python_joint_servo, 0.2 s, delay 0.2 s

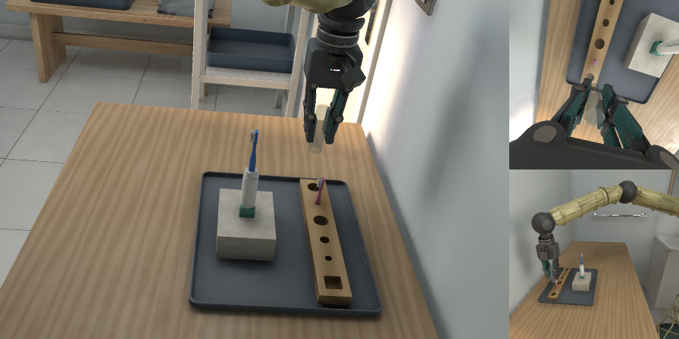R joints 108 -3 57 57 -55 -74 -44, 897 172 152, 0 0 -100, -100 -6 0, 20. Torso joints 611. Base. Camera 770 -595 582, 3 82 -57, 99 4 10
arm.servo_j([1.879, -0.055, 0.995, 0.986, -0.969, -1.293, -0.769])
arm.gripper.move(0.020)
torso.move(0.611)
base.move(0.000, 0.000, 0.000)

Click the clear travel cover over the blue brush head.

arm.servo_j([2.013, 0.057, 1.025, 1.190, -0.947, -1.318, -0.709])
arm.gripper.move(0.015)
